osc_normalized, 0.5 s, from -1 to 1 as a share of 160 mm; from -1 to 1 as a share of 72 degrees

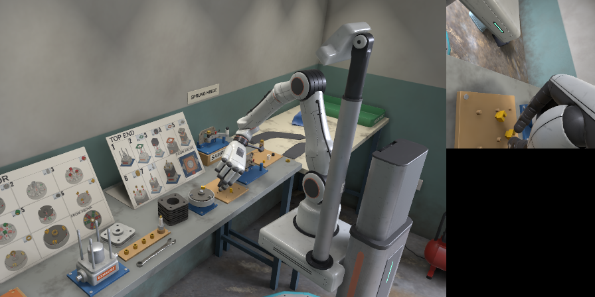R 471 105 37, 29 46 -84, -79 61 6, 0, tips 22 51 175, 23 82 177, 9 62 102, -14 57 91, -30 56 82. Base. Camera -522 1084 875, 64 -63 -43, -68 -73 5

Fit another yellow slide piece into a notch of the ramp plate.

[0.000, -0.003, -0.031, 0.000, 0.000, 0.000, 0.97, -0.007, -0.020, 0.011, -0.006, 0.035, 0.013, -0.001, 0.000, 0.041, 0.000, 0.000, 0.034, -0.001, -0.002, 0.033, 0.000, 0.000, 0.000]
